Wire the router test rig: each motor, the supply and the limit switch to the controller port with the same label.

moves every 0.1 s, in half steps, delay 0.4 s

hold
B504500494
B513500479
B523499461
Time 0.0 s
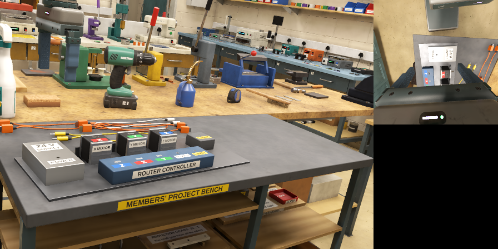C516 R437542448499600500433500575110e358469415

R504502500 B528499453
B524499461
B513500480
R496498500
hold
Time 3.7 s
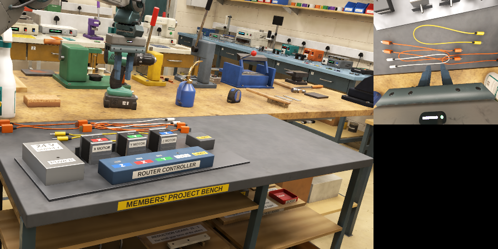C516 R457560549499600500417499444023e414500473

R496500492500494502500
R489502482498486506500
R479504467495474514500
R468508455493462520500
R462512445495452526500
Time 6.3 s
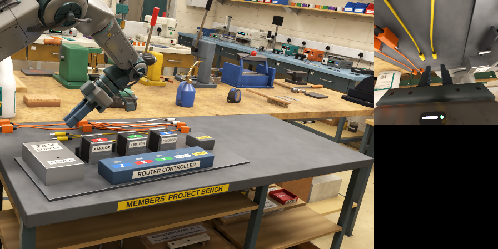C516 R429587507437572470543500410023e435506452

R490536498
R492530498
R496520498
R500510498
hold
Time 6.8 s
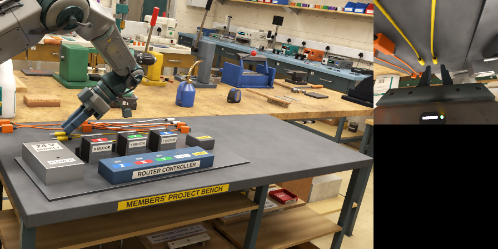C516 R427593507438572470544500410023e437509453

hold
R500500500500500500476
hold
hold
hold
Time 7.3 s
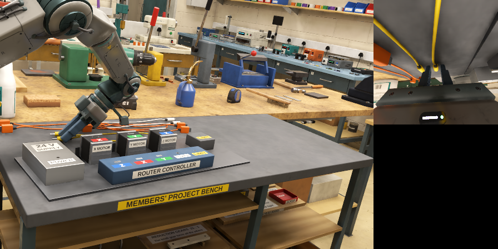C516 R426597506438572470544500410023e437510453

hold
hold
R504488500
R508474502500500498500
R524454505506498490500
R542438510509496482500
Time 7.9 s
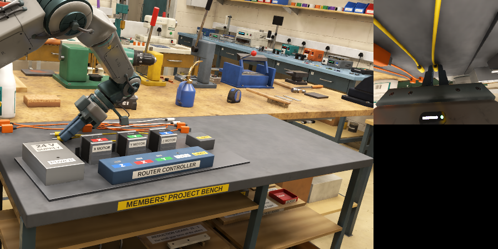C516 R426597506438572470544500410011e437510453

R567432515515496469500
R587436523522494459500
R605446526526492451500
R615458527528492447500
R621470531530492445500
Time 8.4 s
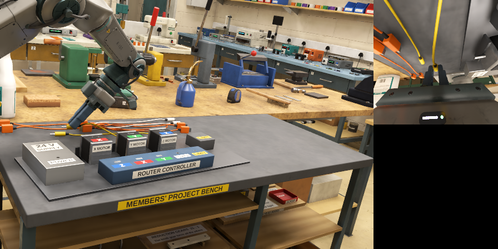C516 R436584509449582474546500411011e432502450

R623478533534490445500
R623484533534490445500
R625490533534492447500
R625494533536492447500
R625498533536490447500
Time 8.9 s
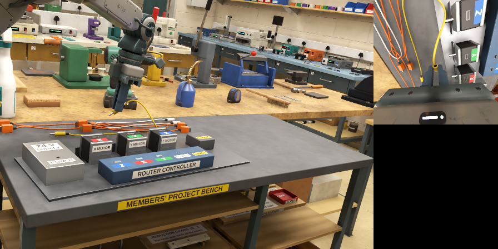C516 R467574517495600498553500415011e425494445

R621506533536490451500
R615514531534492455500
R597524526529494463500
R573530521523494473500
R547534514513496483500
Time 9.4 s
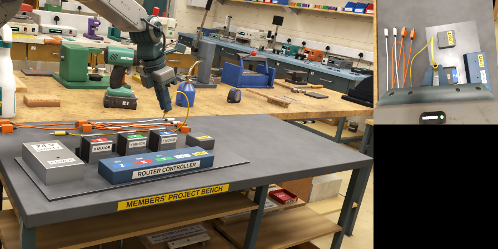C516 R500572526541586530559500420011e426494442

R526534507506500492500
R510526504502500498500
R504516500
R502508498
hold
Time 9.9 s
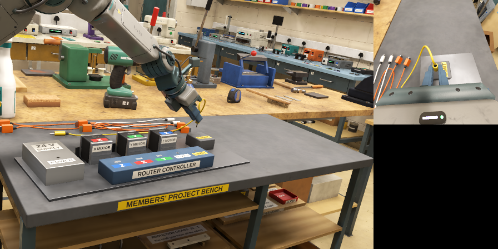C516 R518579531557569545562500422011e431500447

hold
R500500498
hold
R502500500500500498500
R506502500
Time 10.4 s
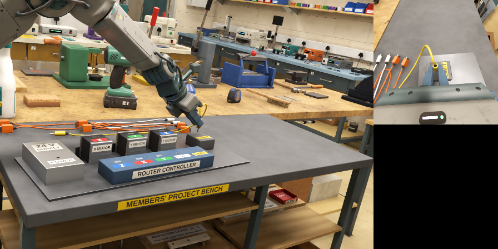C516 R519581531557569546563500422011e431501448

R508506498500500498500
R508508498500500498500
R504506500
R502504500500500498500
R500502500
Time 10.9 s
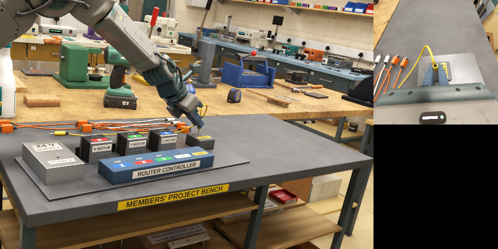C516 R520582531557568545562500422011e432501449

hold
hold
hold
R500502500
R500506500
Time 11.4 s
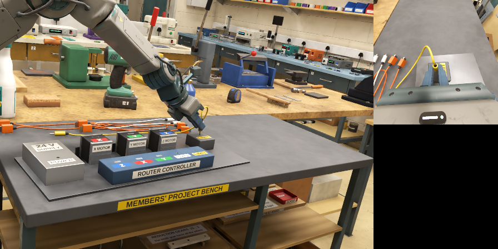C516 R521583531558568545562499422011e431501450

R500510500
R500512500
R502516500
R502516500
R502514500
R502516502
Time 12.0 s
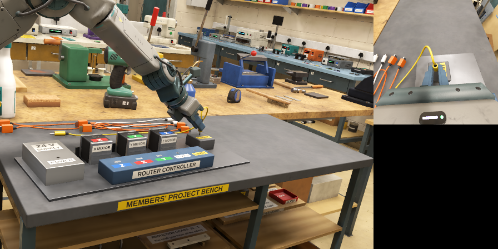C516 R520584531558567546563499422011e431501451

R502520502
R502522502500500502500
R502524502
R502524502
R502526502
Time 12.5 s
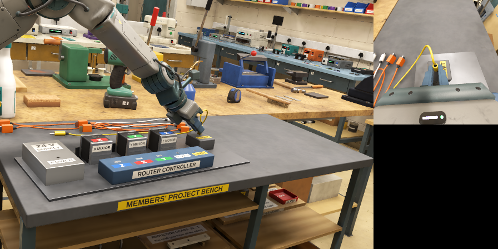C516 R520586531559567546563499422011e431502453

hold
hold
R502520500
R502512500
R502506500
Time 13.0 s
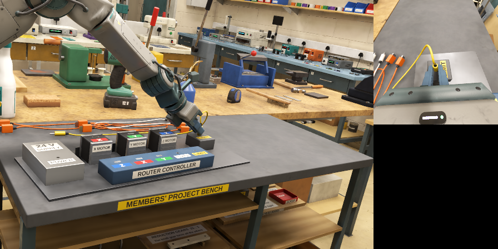C516 R520587531559566547563500422011e430502454

R502500500
hold
R502500500500500500512
hold
hold
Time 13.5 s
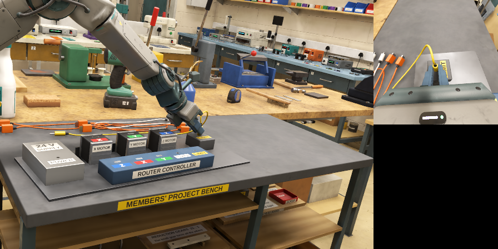C516 R520587531558567546563499422011e431502452

hold
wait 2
R490490496
R478480493498500502500
R453468486494502506500
R429464479489504514500
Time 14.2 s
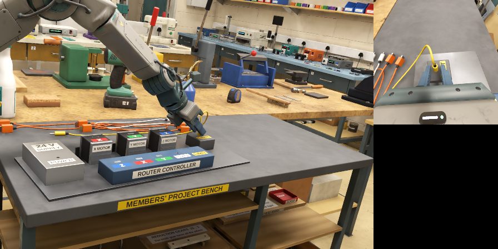C516 R521587531558567546563499422023e432502452

R403462476481506525500
R385470473473506537500
R373480477466506547500
R369490479462508554500
R371496483462510556500
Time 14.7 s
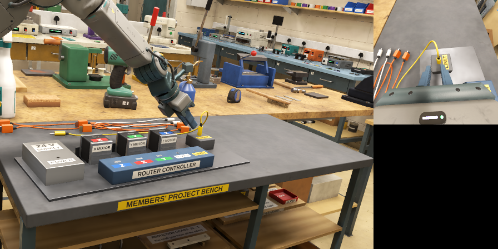C516 R508580527553574540561499421023e425493444

R373498483464510557500
R375502485464508557500
R379508487464508559500
R379512489464510559500
R381514489466510559500
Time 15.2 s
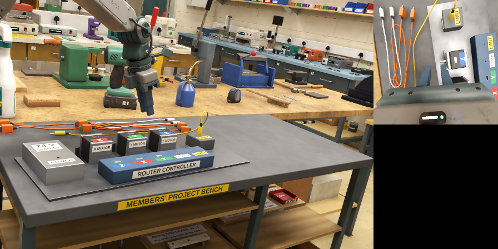C516 R474575521516598510555500417023e423491444

R388520490468510557500
R396528492470508553500
R416536495478506543500
R436538499485504531500e517534523
R462530498493504516500
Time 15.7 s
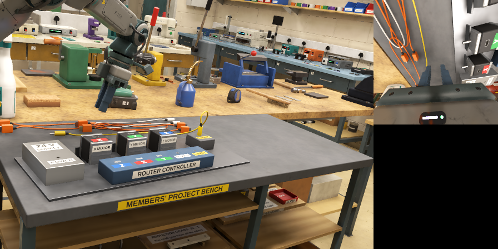C516 R442578517463591480548500412023e430501453

R482520499496502506500
hold
R500504500
hold
R500500500
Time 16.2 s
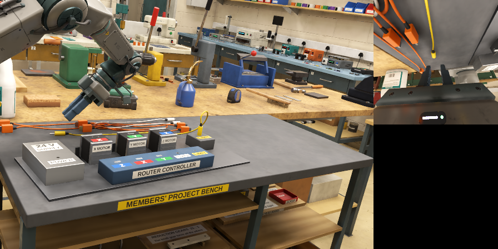C516 R424586516438572469544500410023e434509458

hold
R498506500
R496516498
R492530498
R488538498
R490536498502502502500
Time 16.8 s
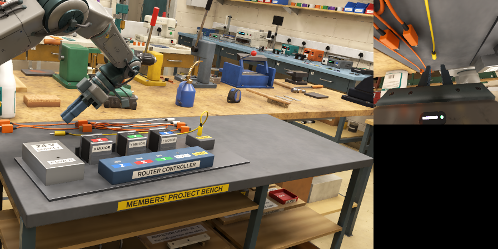C516 R424587516438572469544500410023e434509459

R492530496
R498520498500500500500
R500510500
R500504500
hold
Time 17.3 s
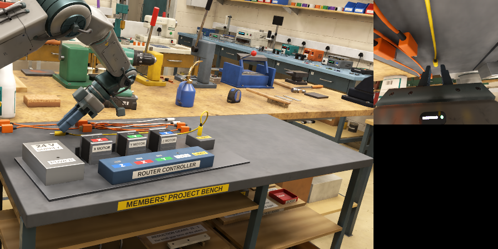C516 R422595516437572470544501410023e436512459

R500502498500500500476
hold
hold
hold
hold
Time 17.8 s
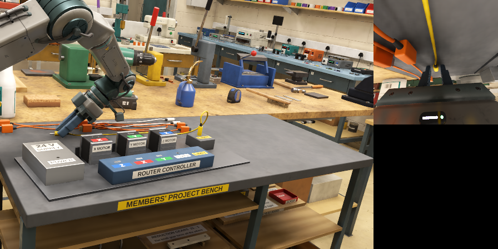C516 R421597516437572470544500410019e436513460

hold
R504490502500500498500
R510478504502500498500
R526458507504498494500
R546444510505498486500
R571440515511496478500
R593440520515496471500
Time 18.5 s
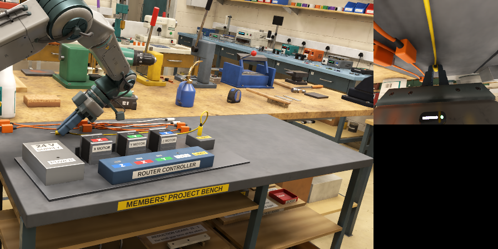C516 R422595516438572470544500410011e436512459

R611450522519494465500
R619460521522492459500
R625468515524492455500
R628474509524492453500
R630478503528492451500
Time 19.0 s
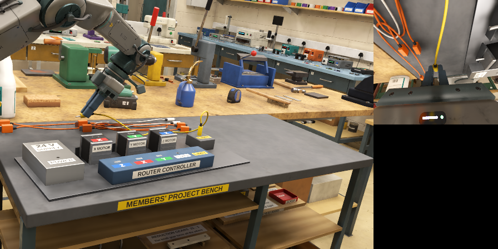C516 R444580521457587477547501412011e432506457

R630482495530492451500
R625486479532492449500
R619490467534492447500
R608494454534492447500
R598500444536490449500
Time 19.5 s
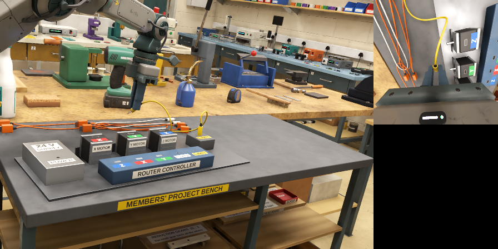C516 R478573523499600499554500416011e430501451

R583508433534490453500
R569512425532492457500
R551522432527494465500e492488452
R536530443519496475500e501498472
R522532461510498488500
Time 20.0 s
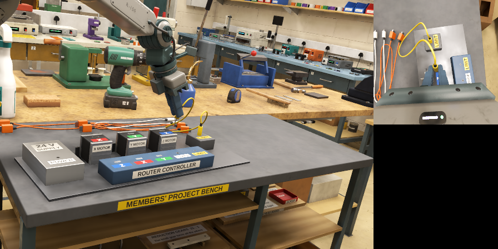C516 R507572510543585531560499420011e425490432

R509528480504498496500
R504522492
R502514496
R500506498
hold
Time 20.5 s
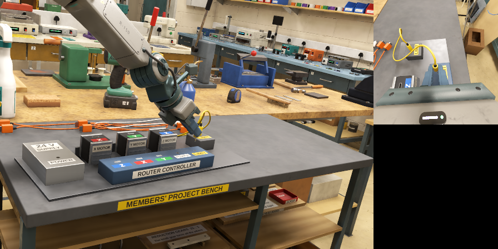C516 R516579497557569545562499422011e425489425

hold
hold
R500502500502500498500
R500506500504500496500
R500508502504500498500
R502508500
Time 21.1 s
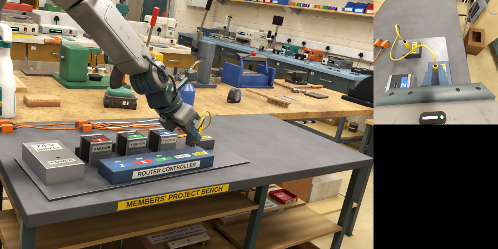C516 R516581496557569545563499422011e426490426

R502510498
R500512500
R498512500
R500510500
R500514500500500500500
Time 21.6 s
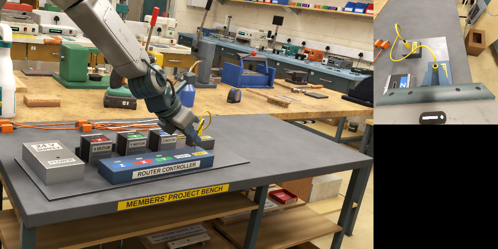C516 R516583496558567546562500422011e425490430

R500516500
R500520500
R500518500
R500522500
R500526500
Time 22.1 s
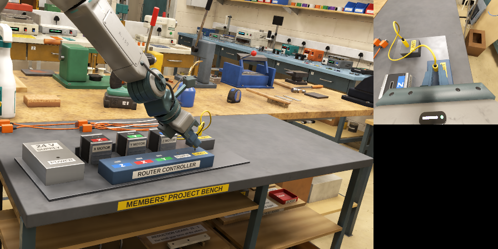C516 R516585496559566547562500422011e425490433

R500528500
hold
hold
R500532502
R500534502
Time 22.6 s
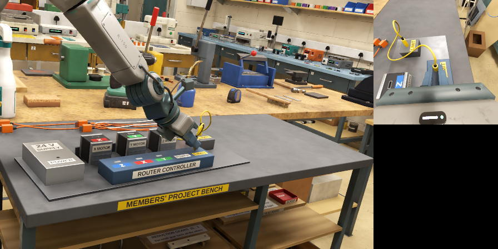C516 R516586496560565547562500422011e424490435

hold
hold
R498524500
hold
hold
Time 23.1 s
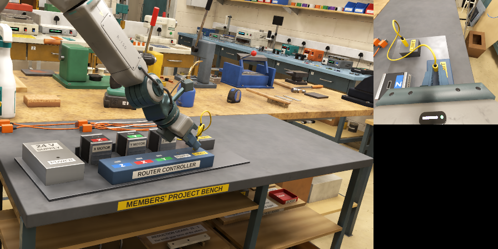C516 R516587496560565547562500422011e425491436

R498518500
R498512500
R498506500
R498500500
hold
R498500500500500500512
hold
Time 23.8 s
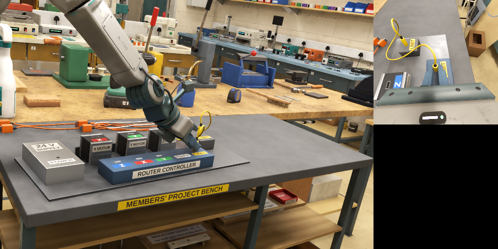C516 R516587496559566547562500422011e425491435

hold
hold
hold
hold
R492492498
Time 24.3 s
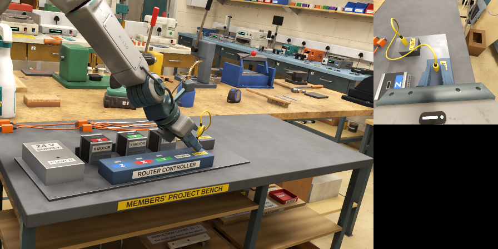C516 R516587497559566546562500422023e425490435

R482482499498502502500
R464470503496508506500
R446464510492514512500
R427464521487522521500
R417468531481528531500
R412478542478530541500
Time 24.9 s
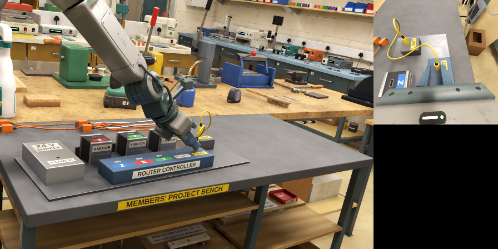C516 R513585496558568545561500421023e421487434

R408488548478528549500
R402494554478522553500
R400498558476516557500
R398500562476508559500
R398504564478502561500
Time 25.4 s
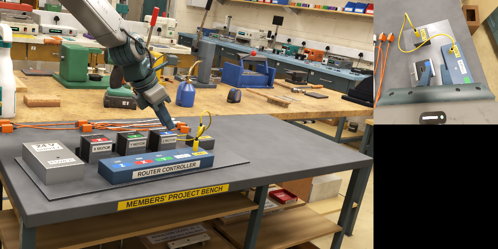C516 R492576504545587521542500409023e413483437

R400506564480496559500
R404508562478490559500
R408512562476484559500
R412518560476482555500
R418524555478482551500
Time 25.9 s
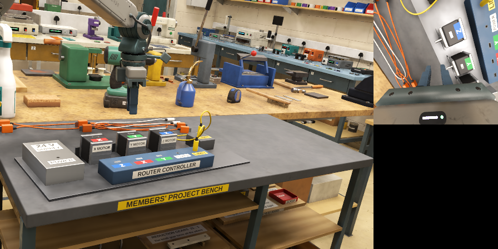C516 R465576520495600498533500406023e424495451

R426530551478482545500
R442534540481484535500
R457536530487490523500
R475528517494496512500
R488518508
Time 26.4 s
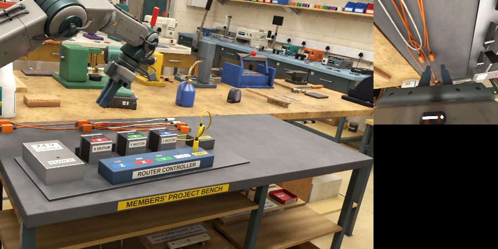C516 R441579536450582473547500412023e431522476

R496508502
R500504500500500500500
hold
R500500500
hold
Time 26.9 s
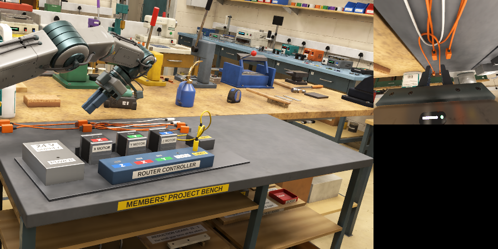C516 R433586541441572463553500415023e430533484

R500506500
R498516500
R496526500
R494534498
R494534498500498498500
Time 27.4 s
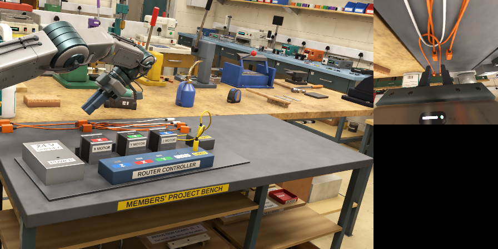C516 R433587541441572463553500415023e430534484

R496526498
R496516498500500500500
R498510500
hold
R500502500
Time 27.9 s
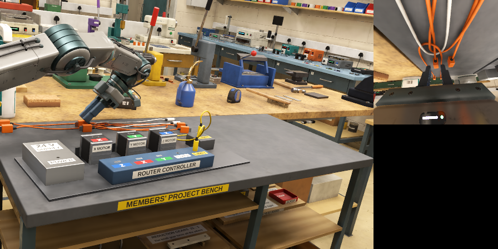C516 R432594541442572463554500416023e431535484

R500500500500500500476
hold
hold
hold
hold
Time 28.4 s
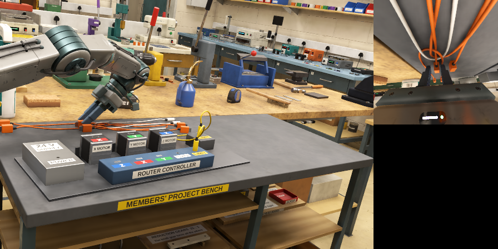C516 R431596541441572463553500415023e431536484

hold
R502488498
R506472496502500498500
R514452491506500492500
R526434487511498484500
R541424478517496473500
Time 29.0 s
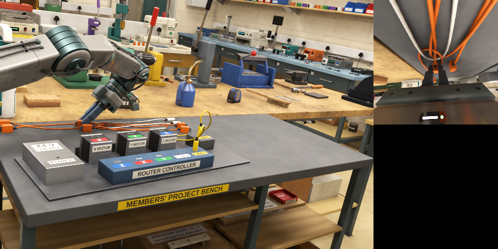C516 R431596541441572463553500415012e431535484

R557424470523496463500
R569434465530496455500
R577448463534496451500
R581462463534494449500
R581470463534494449500
